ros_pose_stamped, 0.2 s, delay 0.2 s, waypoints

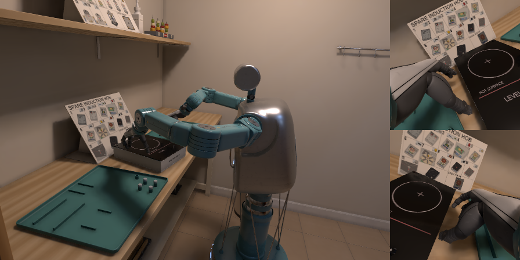R 525 62 104, 8 33 -94, 96 -29 -2, 44, tips 18 1 124, 24 84 125, 5 34 76. L 564 320 105, -4 -32 -95, -99 12 0, 90, tips 15 6 124, 24 -98 127, 6 -99 125. Base. Camera 57 1163 529, 26 -91 -32, -95 -30 6
right_pose: {position: {x: 0.5252, y: 0.0622, z: 0.1035}, orientation: {x: -0.792, y: -0.585, z: -0.134, w: 0.109}}
right_gripper: {position: 0.0435}
right_thumb: {thumb_x: 0.0176, thumb_y: 0.0006, thumb_z: 0.1239}
right_index: {index_x: 0.0245, index_y: 0.0843, index_z: 0.1249}
right_middle: {middle_x: 0.0055, middle_y: 0.0339, middle_z: 0.0759}
left_pose: {position: {x: 0.5637, y: 0.3203, z: 0.1053}, orientation: {x: 0.654, y: -0.739, z: 0.106, w: 0.123}}
left_gripper: {position: 0.0895}
left_thumb: {thumb_x: 0.0153, thumb_y: 0.0060, thumb_z: 0.1243}
left_index: {index_x: 0.0236, index_y: -0.0984, index_z: 0.1265}
left_middle: {middle_x: 0.0063, middle_y: -0.0986, middle_z: 0.1254}
base: {forward: 0.0000, left: 0.0000, turn_left: 0.000}

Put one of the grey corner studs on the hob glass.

right_pose: {position: {x: 0.5247, y: 0.0625, z: 0.1032}, orientation: {x: -0.790, y: -0.589, z: -0.134, w: 0.110}}
right_gripper: {position: 0.0433}
right_thumb: {thumb_x: 0.0176, thumb_y: 0.0003, thumb_z: 0.1239}
right_middle: {middle_x: 0.0054, middle_y: 0.0341, middle_z: 0.0764}
left_pose: {position: {x: 0.5356, y: 0.3516, z: 0.0938}, orientation: {x: 0.646, y: -0.755, z: 0.074, w: 0.087}}
left_gripper: {position: 0.0708}
left_thumb: {thumb_x: 0.0153, thumb_y: -0.0070, thumb_z: 0.1243}
left_index: {index_x: 0.0239, index_y: -0.0928, index_z: 0.1250}
left_middle: {middle_x: 0.0063, middle_y: -0.0876, middle_z: 0.1253}
base: {forward: 0.0001, left: 0.0000, turn_left: 0.000}
